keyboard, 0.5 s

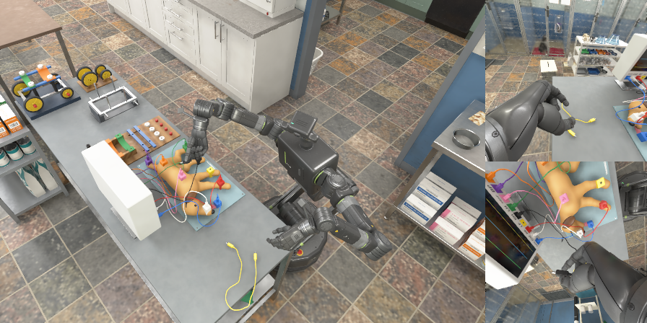R -182 1061 900, -34 30 -89, 16 95 26, 1, tips 13 35 124, 16 56 125, 7 45 63, -10 42 56, -22 42 51. L 171 1191 627, -54 74 39, 59 1 80, 15, tips 15 -26 124, 15 -68 126, 6 -43 74, -10 -40 66, -21 -39 59. Base. Camera 1446, 3 76 65, 100 -5 0

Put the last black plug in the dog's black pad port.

R> d1 w1 x1 L> d1 r1 w1 B -52 -52 -8.3
